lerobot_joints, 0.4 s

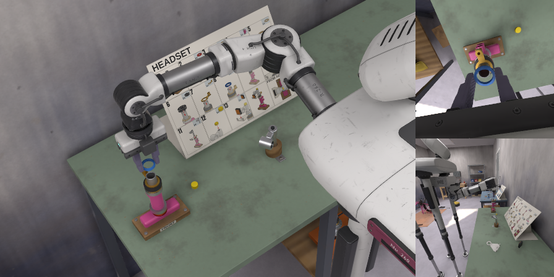R joints 12 105 -88 97 -75 90 88, 654 317 232, 1 0 -100, -5 -100 0, 33. Torso joints 668. Base. Camera -290 649 1398, 59 -32 -75, -56 -83 -9
{"j1.pos": 12.0, "j2.pos": 105.3, "j3.pos": -88.0, "j4.pos": 96.7, "j5.pos": -75.0, "j6.pos": 90.3, "j7.pos": 87.8, "grip.pos": 30, "t1.pos": 668.1, "forward.pos": 0.0, "left.pos": 0.0, "turn_left.pos": 0.0}

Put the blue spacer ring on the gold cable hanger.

{"j1.pos": 11.6, "j2.pos": 104.1, "j3.pos": -88.9, "j4.pos": 98.1, "j5.pos": -76.0, "j6.pos": 89.3, "j7.pos": 86.2, "grip.pos": 0, "t1.pos": 668.2, "forward.pos": 0.1, "left.pos": 0.0, "turn_left.pos": 0.0}
